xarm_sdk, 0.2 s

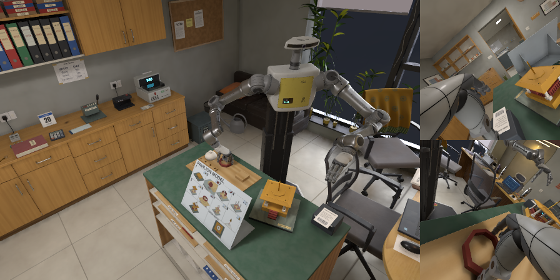R 244 -488 28, 0 0 -100, 44 90 0, 61, tips 10 -2 134, 16 103 136, 7 47 73, -11 44 65. L 697 29 232, 28 -31 -91, -62 67 -42, 104, tips 9 10 133, 25 -112 135, 6 -113 135, -11 -113 131. Base. Camera 1665 -641 1183, -83 3 -56, 7 100 -5
right.set_servo_cartesian([243.6, -487.6, 27.8, 180.0, 0.2, 154.1])
right.set_gripper_position(497)
right.move_thumb(9.9, -2.1, 134.2)
right.move_index(16.1, 102.8, 135.9)
right.move_middle(7.0, 46.7, 73.4)
right.move_ring(-10.5, 43.5, 65.4)
left.set_servo_cartesian([696.5, 28.7, 231.8, -155.3, 0.0, -137.2])
left.set_gripper_position(850)
left.move_thumb(8.8, 10.0, 133.1)
left.move_index(24.9, -112.4, 134.9)
left.move_middle(6.5, -112.6, 135.3)
left.move_ring(-11.4, -113.2, 131.3)
base.move(0.0, 0.0, 0.0)

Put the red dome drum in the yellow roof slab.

right.set_servo_cartesian([243.6, -487.5, 29.4, 180.0, 0.2, 154.1])
right.set_gripper_position(378)
right.move_thumb(9.8, 15.0, 135.6)
right.move_index(16.4, 86.1, 137.5)
right.move_middle(7.0, 46.7, 70.4)
right.move_ring(-10.5, 44.6, 62.4)
left.set_servo_cartesian([696.5, 28.7, 231.9, -155.3, -0.1, -137.2])
left.move_thumb(8.8, 9.9, 133.1)
left.move_index(24.9, -112.5, 134.8)
left.move_middle(6.5, -112.5, 135.3)
base.move(-0.1, 0.0, 0.0)
